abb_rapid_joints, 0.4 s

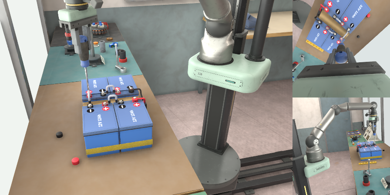R joints -7 48 -57 66 -142 -85 -135, 618 -221 1049, 0 0 -100, 100 4 0, 31. Torso joints 485. Camera 1133 392 1312, -70 -51 -50, -58 81 -1
MoveAbsJ [-7.4,47.8,-56.9,65.6,-141.5,-84.8,-135.1], vmax, fine, tool0;
g_MoveTo 31.4;
Set_torso [485.4];

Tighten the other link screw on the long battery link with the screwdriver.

MoveAbsJ [-8.5,49.5,-59.9,66.3,-138.8,-84.9,-117.8], vmax, fine, tool0;
g_MoveTo 1.0;
